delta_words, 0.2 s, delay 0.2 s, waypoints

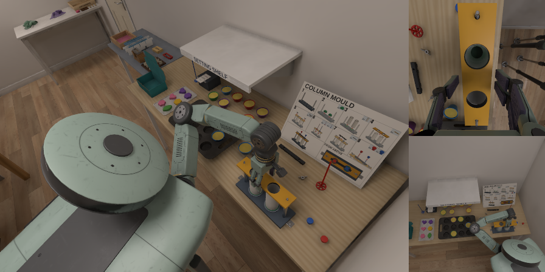R 91 776 451, 0 100 0, -80 0 -60, 74. Base. Camera 1764, -13 73 67, 98 18 0

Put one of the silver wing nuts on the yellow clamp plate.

R right 4 up 31 away 12 tipaway 0 B500500500
